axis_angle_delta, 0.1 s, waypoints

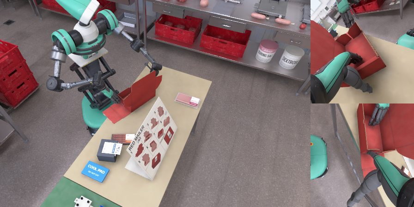R 439 -199 867, -26 -29 -92, 61 69 -39, 96, tips 22 -31 114, 26 140 101, 4 154 101, -18 144 99, -38 124 85. L 563 112 819, -1 2 -100, 4 100 2, 94, tips 15 8 124, 21 -101 125, 4 -101 125, -12 -102 122, -28 -101 104. Base. Camera 1450 -753 2119, -43 48 -77, 73 68 1

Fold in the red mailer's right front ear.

right position: 1.9 1.8 -0.2; rotation: 0.09 -0.08 0.99 6.7; thumb: 0.0 0.0 0.0; index: 0.1 0.9 -1.0; middle: 0.0 0.0 0.0; ring: 0.0 0.3 -0.4; little: -0.1 0.2 -0.3
left position: -0.1 0.0 -2.0; rotation: 0.96 0.28 -0.05 3.9; gripper: 9.6; thumb: 0.0 0.0 0.1; index: 0.0 0.0 0.0; middle: -0.3 -0.9 0.2; ring: 0.0 0.0 0.0; little: 0.0 0.0 0.0
base: 0.0 -0.1 0.0
